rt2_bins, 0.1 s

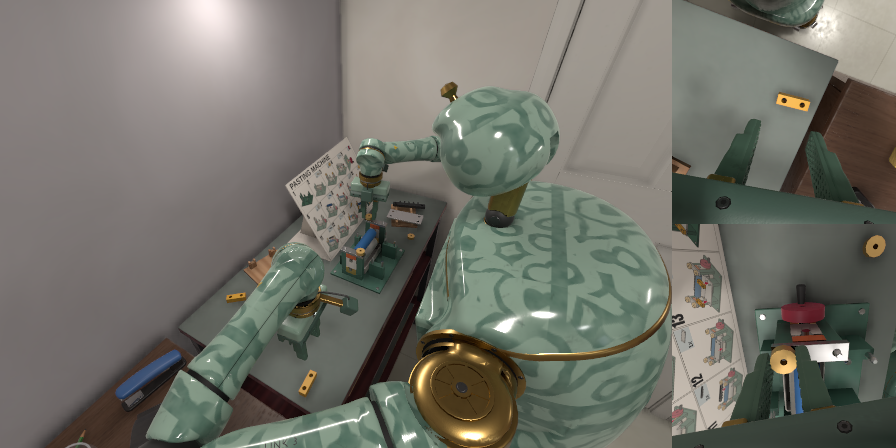R 435 -332 925, 0 0 -100, -99 -14 0, 22. L 356 152 951, 0 0 -100, -8 100 0, 44. Base. Camera 125 425 1514, 40 -69 -61, -88 -48 -3

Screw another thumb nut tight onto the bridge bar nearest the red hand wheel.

0 128 128 128 128 128 127 221 128 128 128 128 128 128 154 128 128 128
